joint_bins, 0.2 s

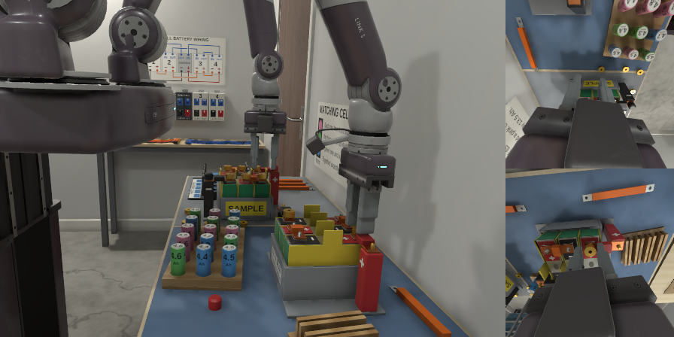R joints -16 44 31 74 0 31 7, 484 -63 133, 0 0 -100, 16 -99 0, 28. L joints 2 14 44 111 0 11 -100, 340 200 178, 0 0 -100, -99 12 0, 34. Torso joints 829. Base. Camera 263 -639 349, 6 98 -21, 100 -5 3

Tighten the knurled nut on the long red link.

128 128 128 128 128 128 43 77 128 128 128 128 128 128 128 92 128 128 128 128
